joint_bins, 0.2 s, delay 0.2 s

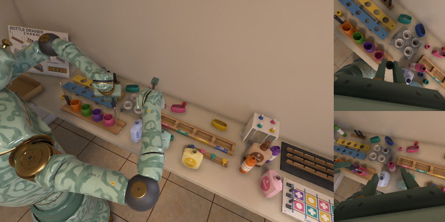R joints 109 70 -88 114 -100 71 -20, 508 -251 287, 45 46 -77, 71 -70 0, 61. L joints 119 -10 -100 83 -127 122 92, 442 -62 245, 32 32 -89, 70 -71 0, 19. Torso joints 341. Base. Camera 80 -655 902, 55 39 -74, 65 -76 8

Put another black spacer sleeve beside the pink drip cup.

128 128 128 128 128 128 128 143 125 127 126 128 126 126 130 30 128 128 128 128
